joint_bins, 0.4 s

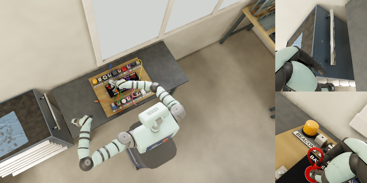R joints 75 14 -61 66 60 -66 81, 591 110 888, -5 30 -95, 98 19 1, 0, tips 15 31 104, 13 50 105, 6 38 52. L joints 80 121 -74 130 96 -94 98, 357 502 1059, -16 20 -97, -77 -64 0, 10, tips 13 -23 104, 13 -56 105, 5 -36 62. Torso joints 243. Base. Camera -69 322 2694, 26 -22 -94, -47 -88 7

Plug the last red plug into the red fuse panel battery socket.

126 128 127 127 126 130 128 0 128 128 128 128 128 128 128 128 128 128 128 128 128 128 128 128 31 128 128 128 128 128 128 128 128 128 128 128 128 128
